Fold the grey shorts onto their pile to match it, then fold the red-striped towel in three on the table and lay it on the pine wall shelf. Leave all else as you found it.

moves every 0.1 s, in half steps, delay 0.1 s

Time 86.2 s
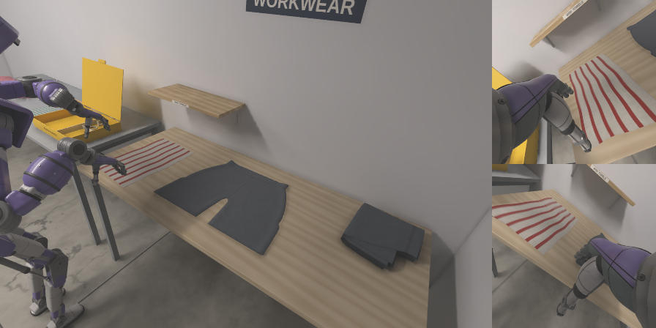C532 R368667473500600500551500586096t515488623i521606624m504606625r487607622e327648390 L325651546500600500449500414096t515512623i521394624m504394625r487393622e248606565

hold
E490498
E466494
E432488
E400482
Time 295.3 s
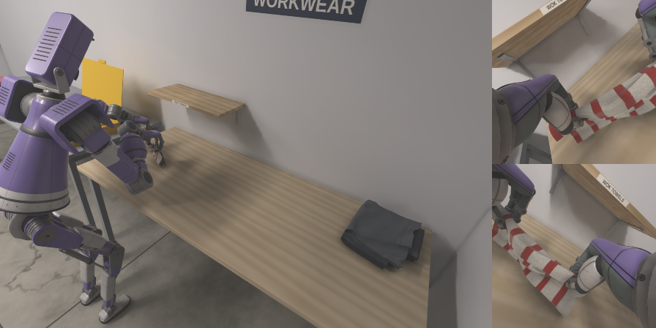C532 R391678567519596523561470573002t515531625i522547625m503547625r488547622e398674479 L364678606524595517422530445002t516475623i520458622m504458623r487454621e258634583

R515464500509490492500 L496464486509490490500
R513470499508490494500 L497472488507492490500
R511478500507494495500 L498480490504494494500
R506484499505496496500 L497484493503496497500
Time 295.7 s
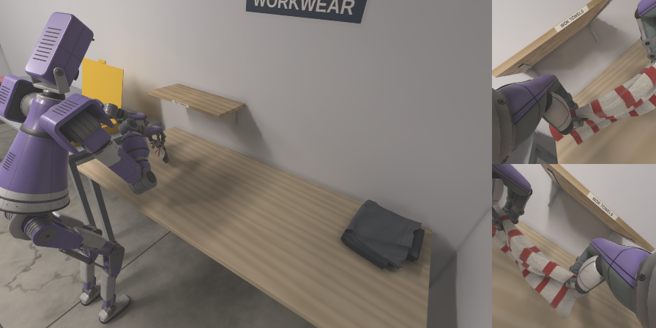C532 R394670568522593531554462575002t516531625i522547625m503547626r488547622e402672477 L364670604530592525429539442002t516475623i520458622m504458623r487454621e256635582

R504492498
hold
R500500500
hold
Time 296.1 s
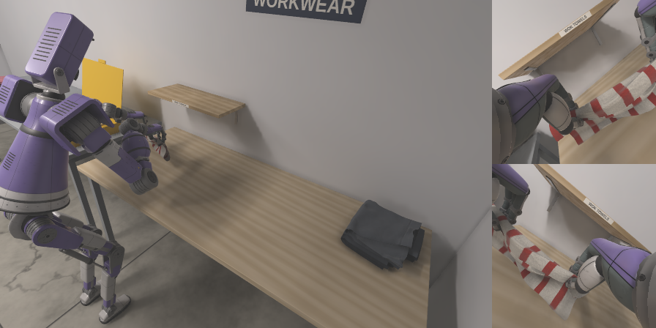C532 R395668568523591533552459575002t516531625i522547625m503548626r488547622e403671476 L364668603531591526430541441002t516475623i520458623m504458623r487454621e256635582

hold
hold
hold
hold
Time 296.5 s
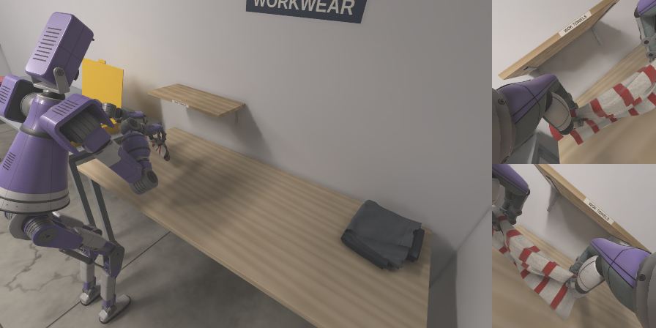C532 R395668568523591533552460575002t516531625i522547625m503548626r488547622e403671476 L364668603531591526430541441002t516475623i520458623m504458623r487454621e256635582

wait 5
R503492501502498499500e511494500 L501492497502498499500
R507482501504496498500 L500482496501496497500
R512472501504494498500 L501470493503494497500
R514462502505494498500 L501462493505494496500
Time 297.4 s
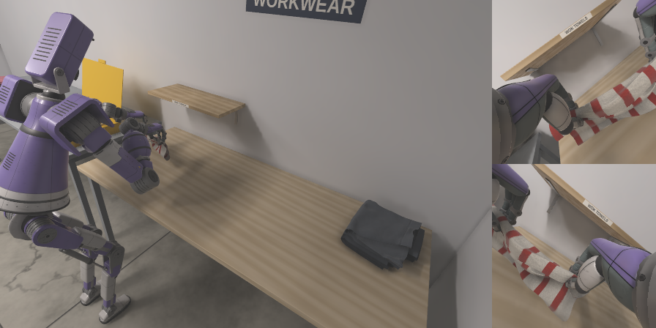C532 R395666568523591534551458575002t516531625i522547625m503548626r488547622e405670476 L364667603532591527431542440002t516475623i520458623m504458623r487454621e256635582

R517450504507492497500 L504452489507492495500e512490508
R518442505509490496500 L504444489506490493500e516488511
R521438504508490494500 L506438489508490492500e520490511
R521440504508490494500 L507440490508490492500e524492509
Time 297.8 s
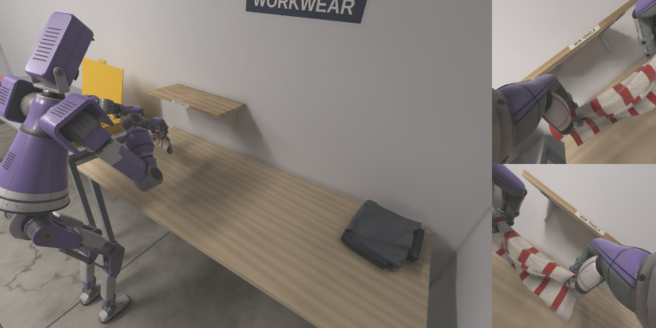C532 R399656569523588540545453576002t516531625i522547625m503548626r488547622e410666477 L364656601533588533437547438002t516475623i520458623m504458623r487454621e258633584

R519436505508490494500 L508436492508490492500
R518438505509490496500 L508438494507490495500
R518438505509492496500 L508438494508492494500
R518436505511496495500 L509438496508496494500
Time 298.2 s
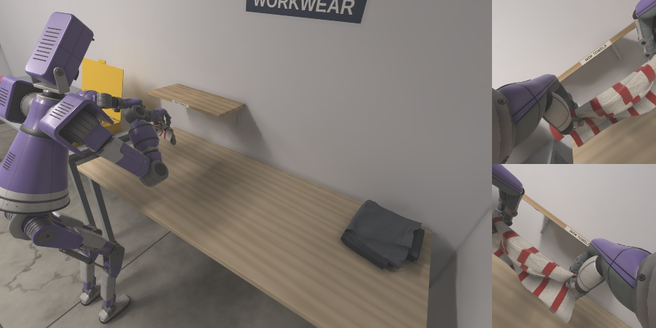C532 R403643570523585547538447576002t516531625i522548625m503548626r488547622e415661479 L366643600535585540444553436002t516474623i520458623m504458623r487454621e263631586

R515434504511496495500e523472518 L508434499508496492500e523476512
R515436504509496496500e523470518 L510434498508496492500e525474513
R517436504509496496500e519470518 L511436500508496494500e526476510
R516436506511496495500e516472517 L512436501508496494500t502476492e526476510
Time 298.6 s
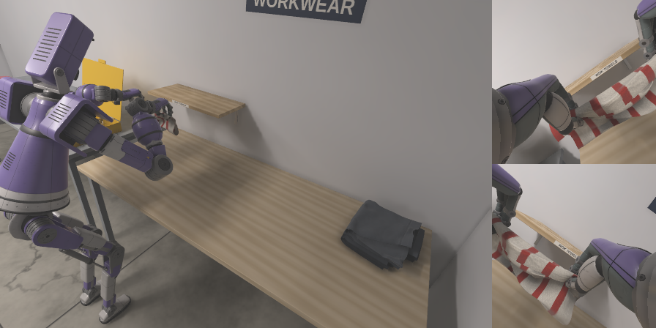C532 R406629572524581554534441573001t516531625i522548625m503548626r488547622e420655483 L368630599538580546449559438002t516474623i520458623m504458623r487454621e269627588

R515438509511496495500 L512438501510496493500
R516442511509498496500 L512442503510496493500
R517442514509498496500 L512444508507498495500
R518442521507498497500 L513442514505498496500
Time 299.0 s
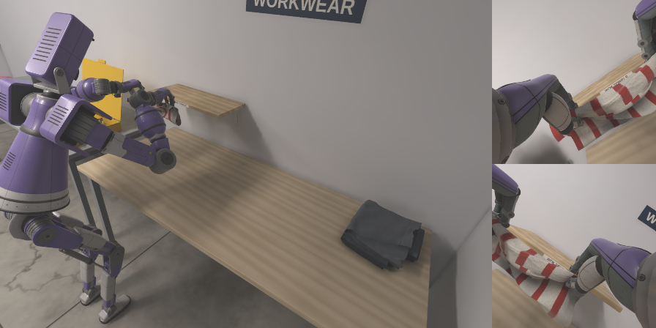C532 R410616573526576560530435570001t516531625i522548625m503548626r488547622e423650487 L370616600540576552453566441002t516474623i520458623m504458623r487454621e275623590

R521442528505498498500 L519442522505498496500
R525444533504500498500 L523444533e522468506
R528448538504500498500 L528448540503500497500e518468505
R527454543505498498500 L528454544503500497500
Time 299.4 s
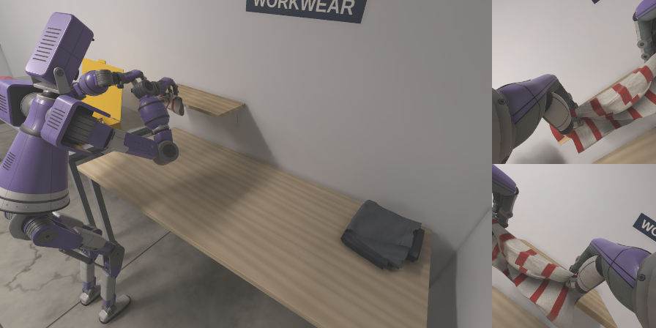C532 R414604579526573563528432568001t516532625i522548625m503548626r488547622e424643494 L374604605541573554456568442002t516474623i520457623m504458623r487454621e280617592

R529464546 L532464547503500497500
R531476545504500498500 L532476547504500498500
R532486549 L532486547
R533492551500500500500 L532492549500500500500
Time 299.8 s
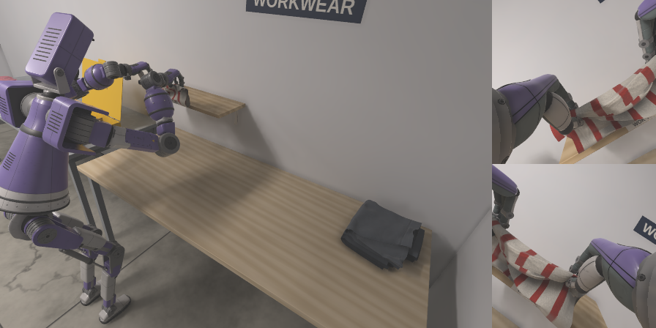C532 R420596589527571565527430566001t516532624i522548625m503548626r488547622e424637500 L381596614542572556457570443002t516474623i520457623m504458623r487454621e284613592

R534496553498500501500 L534494553498500501500e523488498
R537496554496500502500 L536496556498500501500e525486498
R538496556 L537498558498500501500e531488497
R537498558498500501500 L538500557496500502500e535488495
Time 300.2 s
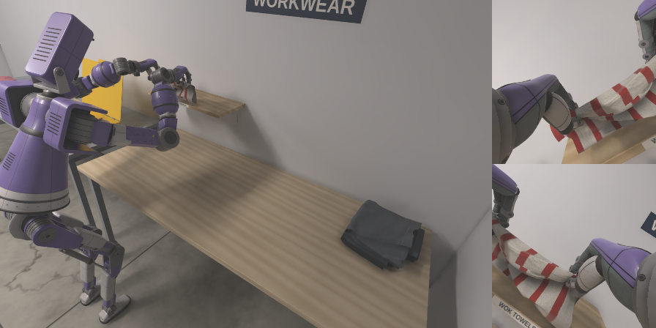C532 R428595600526573564527431567001t516532624i522548625m503548626r488547622e423632505 L388595625542572555456569442002t516474623i520457623m504458623r487454621e289611592

R538498557496500502500 L538498556496500502500
R538498556 L538498556498500501500
R535506555496500502500 L536506556497500503500
R535508555496500502500 L535508555497500503500
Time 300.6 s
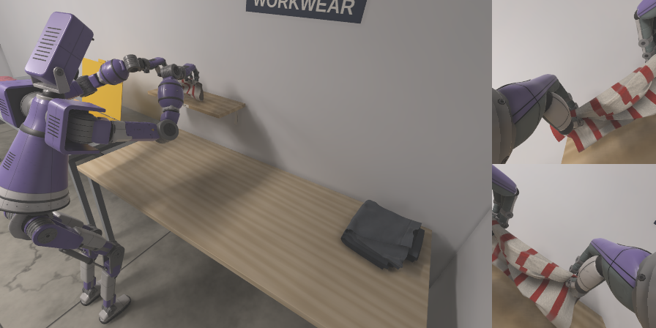C532 R437595613525575561528434569001t516532625i522548625m503548626r488547622e420625513 L397595639540575553455566440002t516474623i520457623m504458623r487454621e300607590

R534512553496500502500 L534514553496500502500
R533518551496502502500 L533520551496500502500
R529520546496502502500 L531520545497500503500
R526518539496500502500 L526516539497500503500
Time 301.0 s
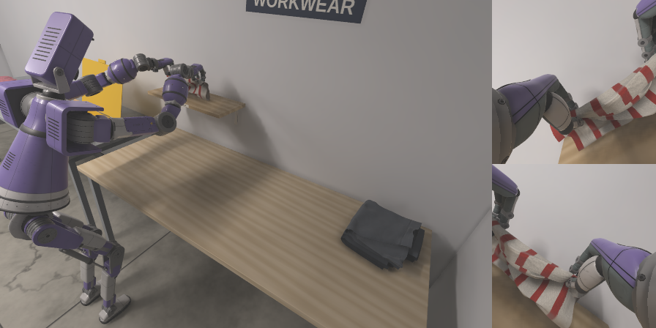C532 R443597623524577559529436571001t516532625i522548625m503548626r488547622e417620517 L403598649539577551454564439002t516474623i520457623m504458623r487454621e307605588

R518514527 L518514527
R513510519498500501500 L513510519498500501500
R507506510 L507504510
R502500504 L502500504
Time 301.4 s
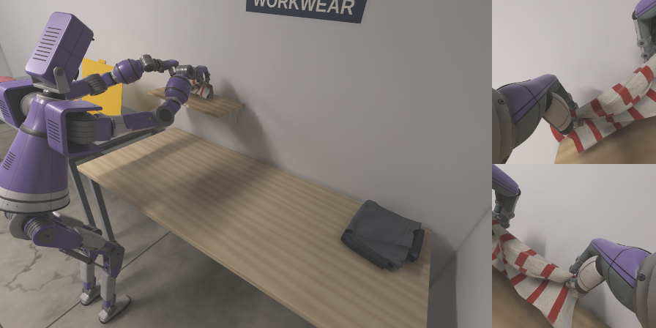C532 R448601629523579557530439573001t516532625i522548625m503548626r488547622e414614521 L408601655537579549452561437002t516474623i520457623m504458623r487454621e314603584

hold
hold
hold
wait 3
R503500507502500499500 L505500507502500499500
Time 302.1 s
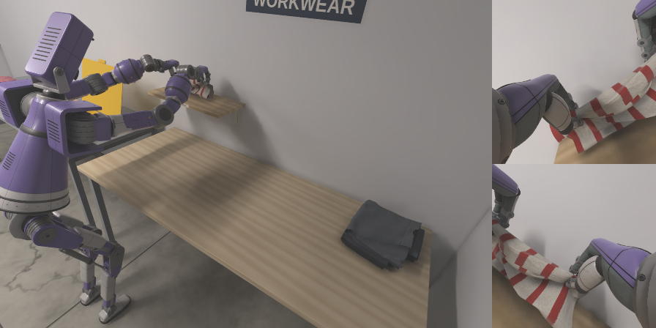C532 R448600630523579557530438573001t516532625i522548625m503548626r488547622e414614521 L408601655537579549452562437002t516474623i520457623m504458623r487454621e314603584

R508500514504500498500 L508498514503500497500
R513498520505500498500 L513498520505500496500
R516498521507500497500 L514498522507500495500
R513498520511500495500 L515500520510500493500
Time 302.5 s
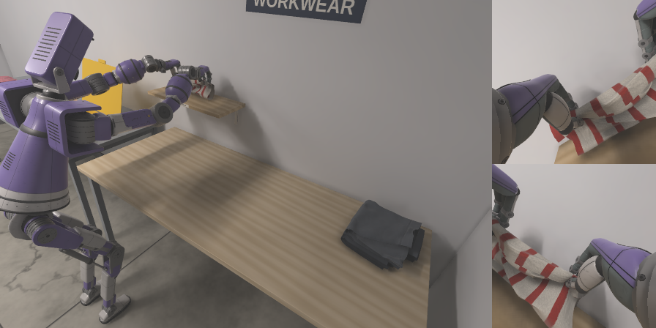C532 R450600633524577559529436571001t516532625i522548625m503548626r488547622e413612523 L410601659539577551453564439002t516474623i520457623m504458623r487454621e317602583

R511502515511500495500 L512502517510500493500
R505512507507500497500 L505514507507500495500
R498522496 L498522496
R493522488500500500500 L491522489498500501500
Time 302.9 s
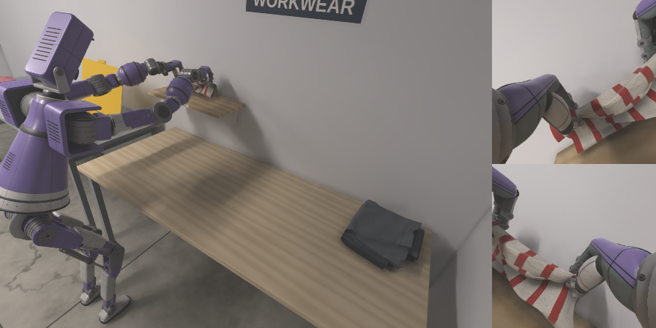C532 R451602636526573564528431567001t516532625i522548625m503548626r488547622e411612524 L412602661542572555456569443002t516474623i520457623m504458623r487454621e320603582

R487514481496500502500 L486514482496500502500e471512519
R482508475493500503500 L482508473495500504500
R480508469491500504500 L480506469493500505500
R481504471491500504500 L483504472490500507500
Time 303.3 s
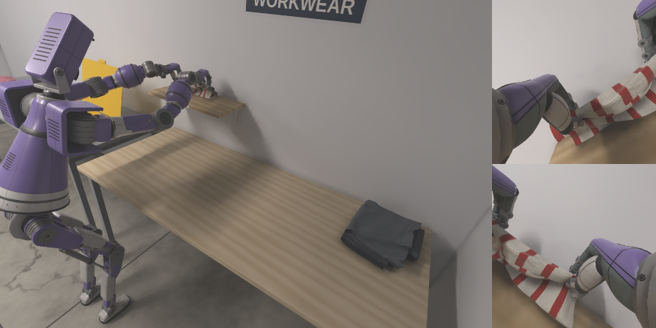C532 R448605630525575561529434570001t516532625i522548625m503548626r488547622e414620520 L408605656540575553455566440002t516474623i520457623m504458623r487454621e312607586

R486508478489500505500 L486506478490500507500
R489508481486500504500 L487508481491500508500
R488508483486500504500 L488510483489500509500
R487508486487500506500e508490494 L491508484489500509500
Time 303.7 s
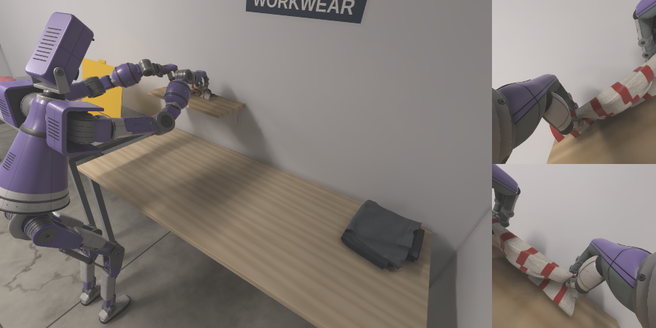C532 R445607626523580555531441574001t516532625i522548625m503548626r488547622e415621519 L405607652536580548452560436002t516474623i520458623m504458623r487454621e310607587

R489508485487500506500e507490497 L491506484489500509500
R492508486487500506500 L492508486489500509500
R493508488487498506500 L493508488488500507500
R492508491487498506500 L493508490488500507500
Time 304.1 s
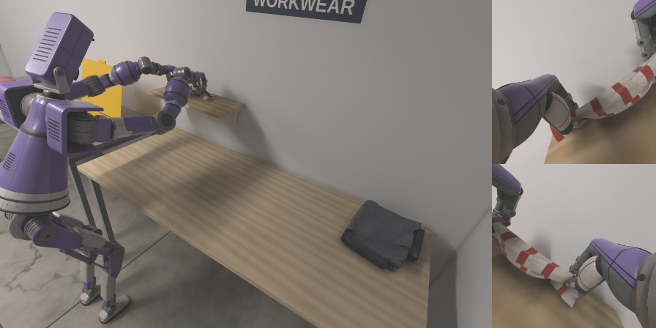C532 R443608623520586547533449579001t516532625i522548625m503548626r488547622e416620518 L403609649531586541448551432002t516474623i520458623m504458623r487454621e309606587

R493510490487500506500 L493510490489500509500
R494510492487500506500 L495510489489500509500
R495510493487500506500 L496510491491500508500
R495508493489500505500 L495508493490500507500
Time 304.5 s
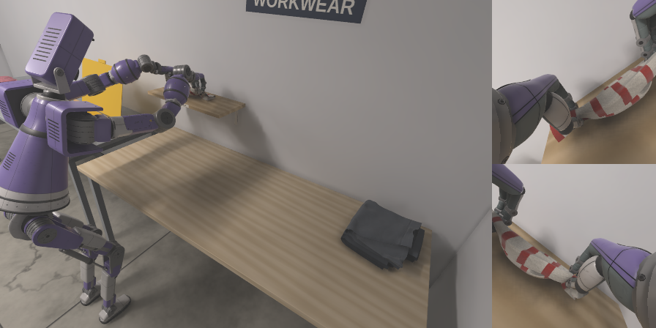C532 R442611621516591539534457584001t516532625i522548625m503548626r488547622e416618519 L402611646526591534445542428002t516474623i520458623m504458623r487454621e310605587

R496508495490500502500 L497508497492500506500
R498506496492500501500 L497506499495500504500
R499504498495500502500 L499504498497500503500
hold
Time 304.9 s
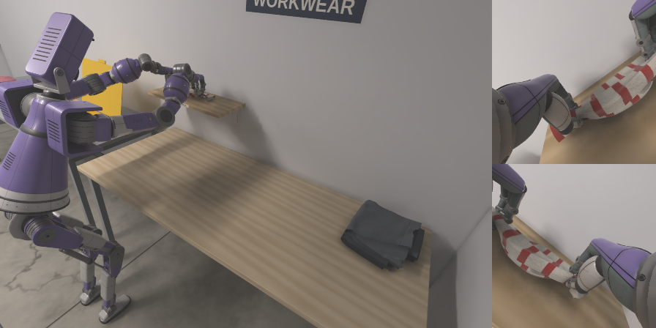C532 R441612619514593533535464586001t516532625i522548625m503548626r488547622e416616520 L401613645522593529444537426002t516474623i520458623m504458623r487454621e311604586

L499500498498500501500
hold
L500500500
hold
hold
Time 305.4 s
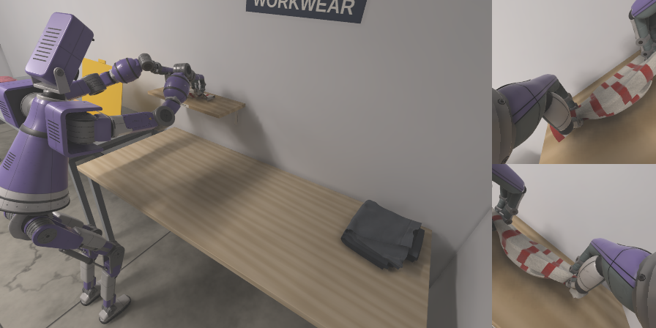C532 R441612619514593533535464586001t516532625i522548625m503548626r488547622e415615520 L401613645522593528443536426002t516474623i520458623m504458623r487454621e312603586

hold
R499504498496500502500 L499504498496500502500
R497508499493500503500 L499506498493500505500
R497510499487500506500 L499510498491500508500
R497514497484500507500 L498514496485500511500
R496516495479500507500 L497516497482500514500
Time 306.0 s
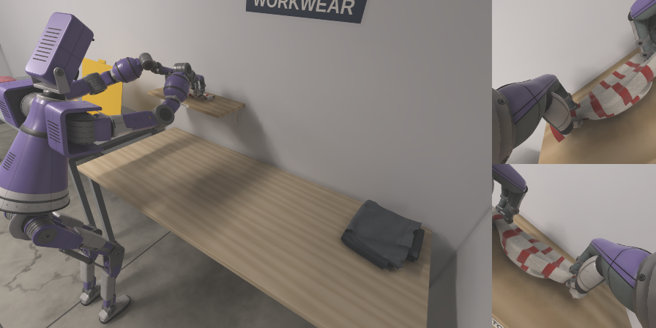C532 R440614619511595528536470588001t516532625i522548625m503548626r488547622e415613521 L401614645519595524442531424002t516474623i520458623m504458623r487454621e313602585

R496518495475500509500 L498516495480500515500
R498514496478500510500 L498516496480500515500
R497514497480500509500 L498514496484500514500
R498510496485500505500 L498510496487500510500
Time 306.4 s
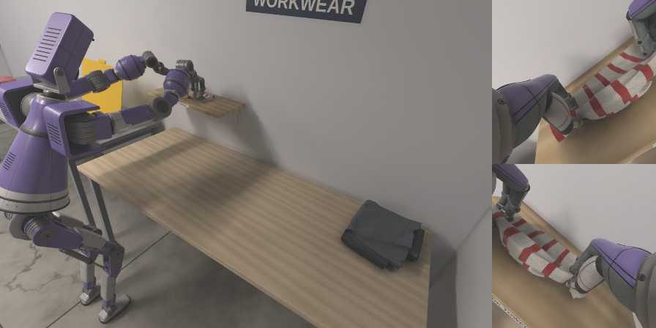C532 R439617618505599513538486592001t516532625i522548625m503548626r488547622e411606525 L400618643509599511440514421002t516474623i520458623m504458623r487454621e321597581

R497506499490500502500 L499506498492500506500
R500504500495500502500 L499504498
L500504500499500503500
hold
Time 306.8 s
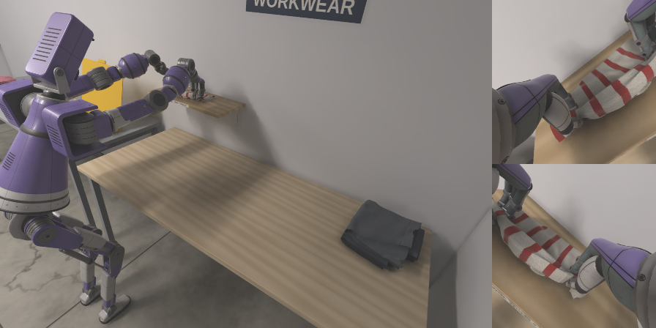C532 R439619617502600505538495592001t516532624i522548625m503548626r488547622e407600527 L400619642504600504439506421002t516474623i520458623m504458623r487454621e327593576

hold
hold
hold
hold
hold
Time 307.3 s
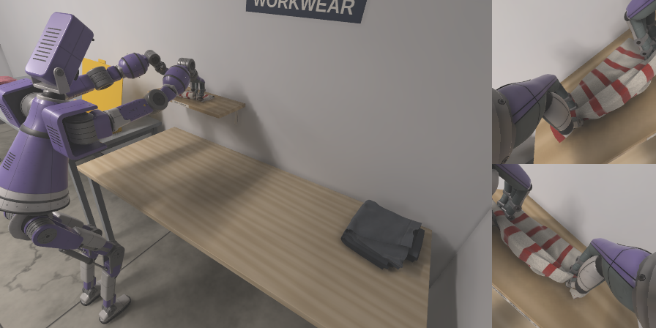C532 R439619617502600504538495592001t516532624i522548625m503548626r488547622e407600527 L399619642503600504439505421002t516474623i520458623m504458623r487454621e328592575

R500502500
hold
R500502500
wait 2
R501502502
hold
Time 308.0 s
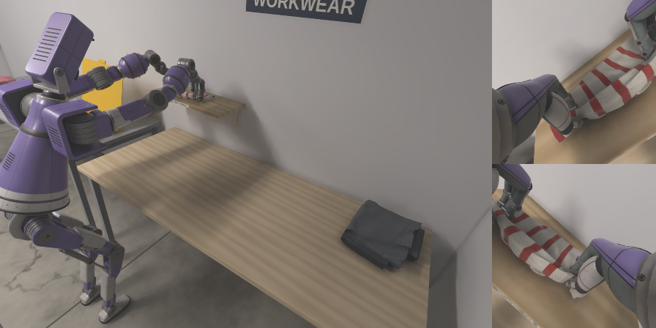C532 R439619617502600505538495592001t516532624i522548625m503548626r488547622e408600527 L399619642503600504439505421002t516474623i520458623m504458623r487454621e328592575

R500502500
hold
hold
hold
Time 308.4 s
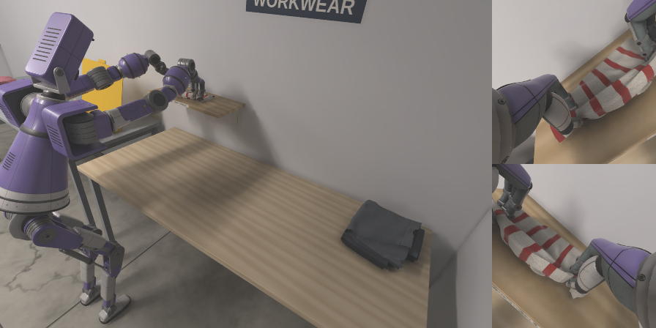C532 R439620617502600505538495592001t516532625i522548625m503548626r488547622e408601527 L399619642503600504439505421002t516474623i520458623m504458623r487454621e328592575

R499502498t503532487 L497502499t501477493i498512493r500499501
R498502496t501520494i498496498m501502499r498510502 L497502497t500486497i500499500m500493501r499490502
R498502495t499493500i501522503m499525501r499523503 L496502495t499506502i501470506m499472505r498472503
R498500495t499473501i501539502m499541502r497541501 L496502495t499519501i501456503m498458503r499462500
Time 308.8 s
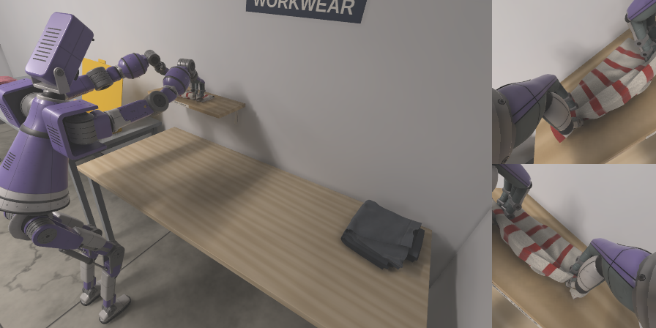C532 R439620616502600504538495592001t516532625i522548625m503548626r487549622e408602527 L399619642503600504439505421002t516474623i521457623m504457623r487451622e326593576

R498500495t499466500i500540499m501534500r500531499 L496502495498500501500t499525501i500461501m500462501r501472499
R498500495498500501500t500476499i499522497m502516498r502518497 Li499482498m502479498r502487498
R498500495t500492499i499508498m502506498r502507498 L498500495i499491498m502491498r502492498
R498500495r501503499 L495500493t500502500i500496499m501497499
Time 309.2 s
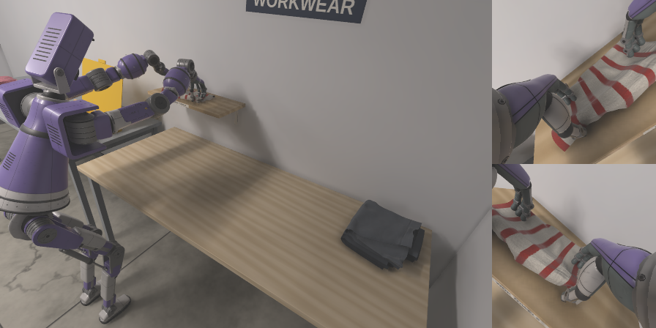C532 R438620615502600504538496592068t515505625i521589626m503586626r486587623e409603526 L398620641502600504439504421065t515494624i521414626m503414626r487416623e324594578

R498502495 L496500495
R498500495i500499500 L497500497498498501500
R498500495498500501500i500499500 L498500495
R497500493 L497500493
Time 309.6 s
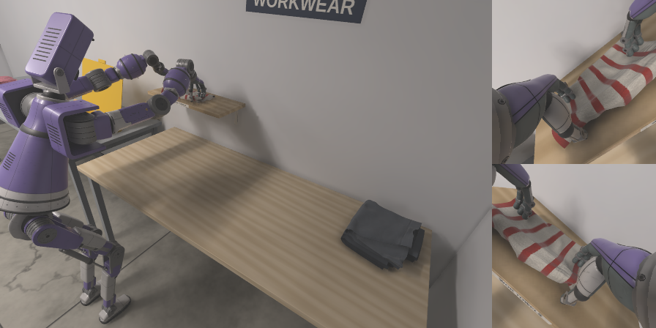C532 R438620614502600504538496592071t515504625i521590625m504589626r487590622e410605525 L397620640502600503440504420071t515496624i521411625m504411625r488410621e322596579

R498500495 L496502495
R498502495 L496500495
R498502495 L496500495498500501500
R499502492 L496500495
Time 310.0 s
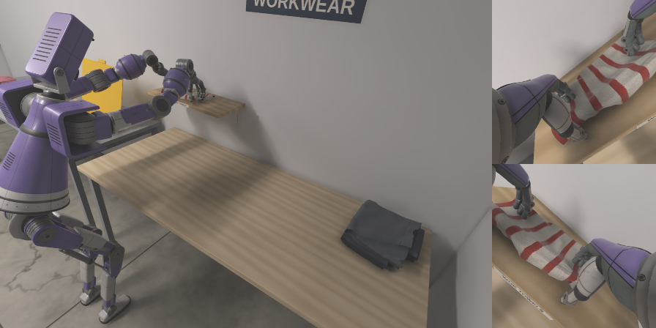C532 R437620613501600503538497592070t515504625i521589625m504589626r487590622e411606525 L397620639502600503440504420070t515496624i521411625m504411625r488410621e321597581

R499500494 L496500495
R498500495498500501500 L498500495
R496500495 L498500495
R496500495 L496502495
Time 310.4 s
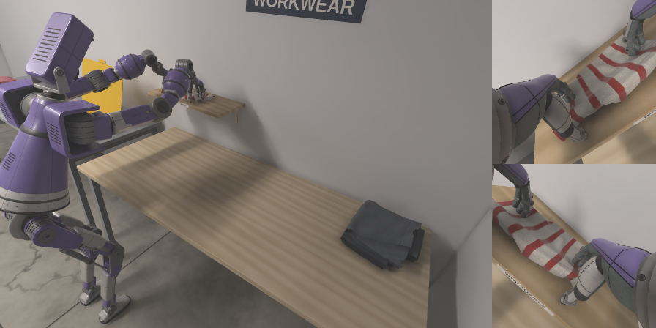C532 R437620611501600503538497592070t515504625i521589625m504589626r487590622e412607524 L396620638502600502440503420070t515496624i521411625m504411625r488410621e319598581

R498502495 L496502495498500501500
R498502495 L496500495
R498500495 L498498495
R499500494498500501500 L496500495
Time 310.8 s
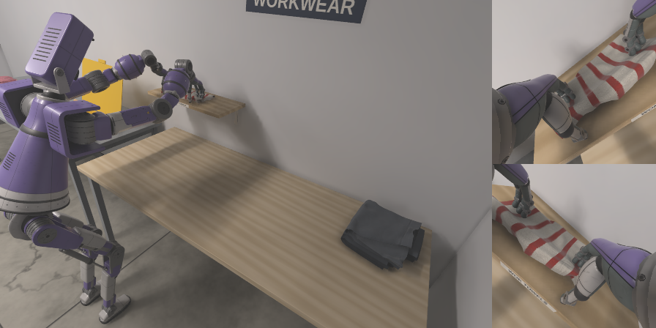C532 R436620610501600502538498592070t515504625i521589625m504589626r487590622e413609523 L395620637501600502440502420070t515496624i521411625m504411625r488410621e318598582

R500500496
hold
hold
R500496500t500497500i500504500m500504500r500504500 L500496500t500502500i500498500m500498500r500498500
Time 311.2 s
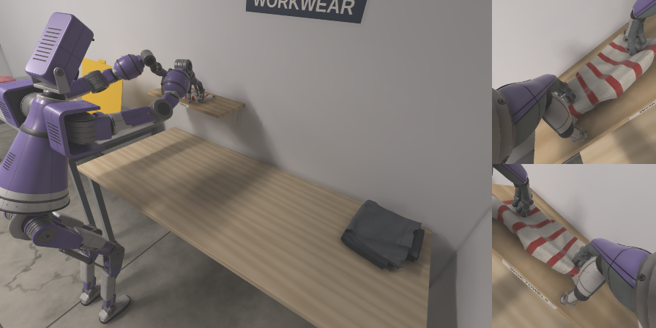C532 R436620609501600501538498592070t515504625i521589625m504589626r487590622e413609523 L394620636501600502440502420070t515496624i521411625m504411625r488410621e317599583

R500492500t500491500i500509500m500510500r500510500 L500492500t500507500i500492500m500492500r500492500
R498486501t500488499i500511500m500512499r500510500 L500486500t500512500i500488500m500487500r500491500
R500484500r500509500 L500482500i500490500r500492500
R500480500i500504500 L502480499r500494500
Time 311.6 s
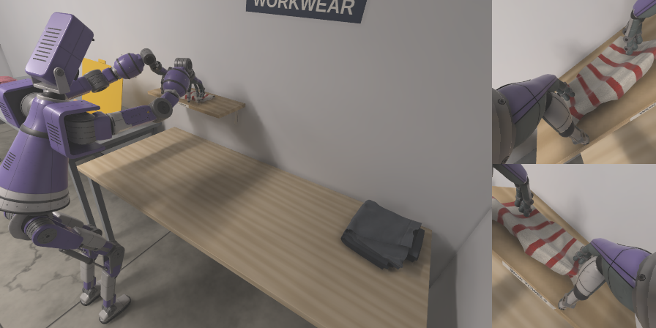C532 R436618609501600501538498592093t515493624i521601625m504601625r487600622e413607523 L394617636501600502440502420094t515507624i521399625m504399625r488401621e318597582

R500478500m500502500 L502480499
R498478501 L500480500
R497482499 L498482501
R497486497502502499500 L498486496
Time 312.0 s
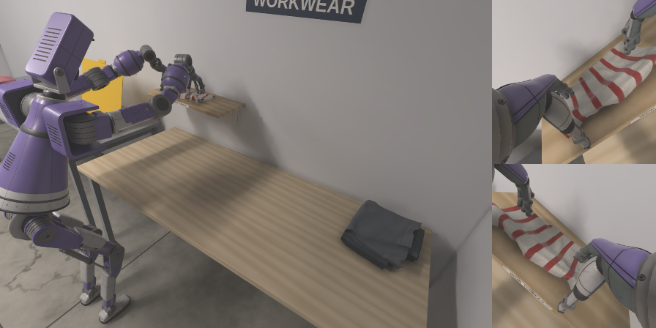C532 R436614609501600501538498592096t515492624i521602625m504602625r487603622e412604524 L395614636501600501440502420096t515508624i521398625m504398625r488398621e319595581

R495488493502506499500 L496488491
R491490489500508500500 L494488485
R485490485500506500500 L491490480502500499500
R481492482502506499500 L490492476
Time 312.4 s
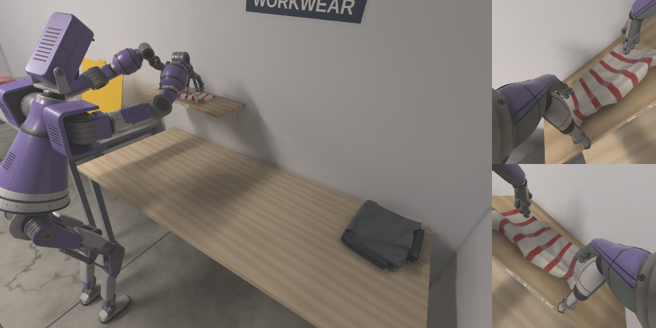C532 R434611608501600502542498591096t515491624i521602625m504603625r487603622e412604524 L394611634502600502440502420096t515508624i521398625m504398625r488398621e318594582

R481494482502506499500 L490496476
R484498483500506500500 L492498477
R486502484500504500500 L491502480500500500500
R487510486 L492510482
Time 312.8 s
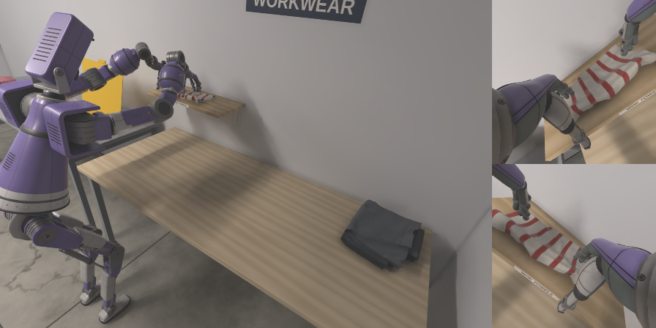C532 R431610604502600503545496589096t515491624i521602625m504603625r487603622e414608522 L392610629502600503440503420096t515508624i521398625m504398625r488398621e314597584

R488516488 L494516485
R492520491 L495520489
R495520493 L496520491
R498522495 L495522493e485512506
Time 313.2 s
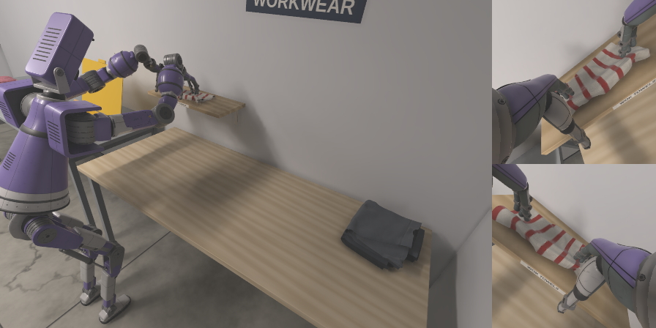C532 R428614602502600503546496589096t515491624i521602625m504603625r487603622e415613521 L390613626502600503440504420096t515508624i521398625m504398625r488398621e311600586

R496520495 L496520495
R497518497 L498518496
R498516496 L498516496
R499512498 L499512498
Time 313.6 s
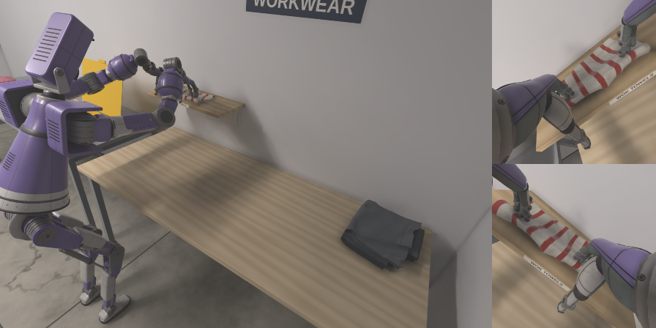C532 R428618601502600503546496589096t515491624i521602625m504603625r487603622e416617519 L390618625502600503440503420096t515508624i521398625m504398625r488398621e308603587

R499508498 L498508501
L500504500
R500502500 L500502500
hold
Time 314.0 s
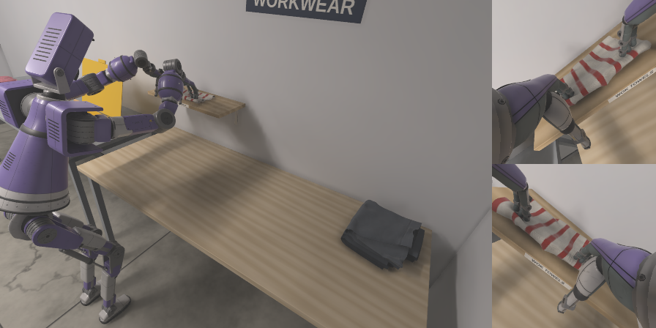C532 R428619600502600503546496589096t515491624i521602625m504603625r487603622e416618519 L389619625502600503440503420096t515508624i521398625m504398625r488398621e308604587

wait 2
R500496500 L500496500
R500492500 L500490500
R501486502 L500486500500502500500
R501482502 L499482503
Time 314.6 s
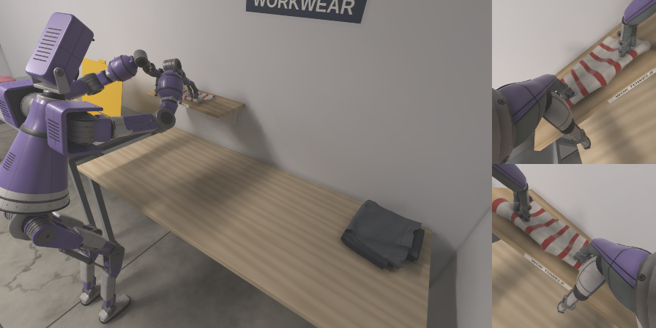C532 R428618601502600503546496589096t515491624i521602625m504603625r487603622e416617519 L389618625502600503440503420096t515508624i521398625m504398625r488398621e308603587

R500478500 L499480503
R498478501 L498480501500502500500
R498482501 L496482502
R496486502 L495486502500502500500
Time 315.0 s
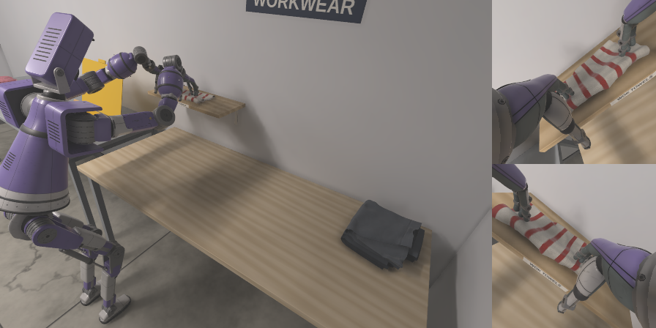C532 R428614601502600503546496589096t515491624i521602625m504603625r487603622e416614520 L389614625502600503439503421096t515508624i521398625m504398625r488398621e309601587

R491490504 L493492503
R485494505 L490494502500502500500
R478496505 L487494501
R473494508500498500500 L485496500500502500500
